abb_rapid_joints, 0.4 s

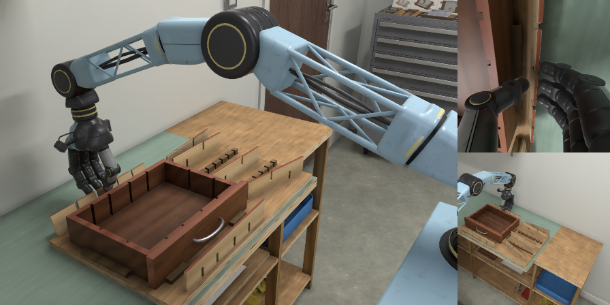R joints -3 65 3 48 -2 76 3, 925 74 82, -16 0 -99, 99 5 -16, 13, tips 0 -19 176, 30 17 178, 0 17 178, -30 17 178. Torso joints 468. Base. Camera 60 725 700, 52 -73 -45, -81 -59 1
MoveAbsJ [-3.5,65.3,3.1,47.9,-2.3,76.0,3.0], vmax, fine, tool0;
g_MoveTo 12.8;
Set_thumb [0.0,-19.1,175.8];
Set_index [30.3,17.0,178.5];
Set_middle [0.0,17.0,178.5];
Set_ring [-30.3,17.0,178.5];
Set_torso [467.7];
Set_base [0.0,0.0,0.0];

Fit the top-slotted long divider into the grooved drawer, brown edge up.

MoveAbsJ [-3.5,65.9,3.1,48.0,-2.3,75.2,3.0], vmax, fine, tool0;
g_MoveTo 13.0;
Set_thumb [0.0,-19.0,175.9];
Set_index [30.3,17.3,178.6];
Set_middle [0.0,17.3,178.6];
Set_ring [-30.3,17.3,178.6];
